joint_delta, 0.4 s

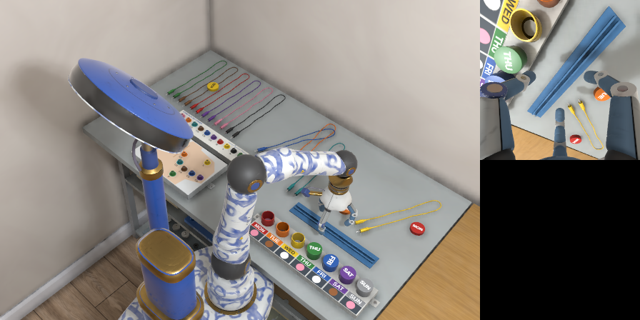R joints -18 2 -38 115 1 65 -26, 387 -113 81, -2 0 -100, 100 10 -2, 85, tips 0 -51 147, 44 25 146, -43 25 147. Torso joints 345. Base. Camera -616 -625 1487, 52 46 -73, 68 -74 2

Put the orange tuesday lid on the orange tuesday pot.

R520661524341601525512502t500499500i501501500m499501500 B500500500
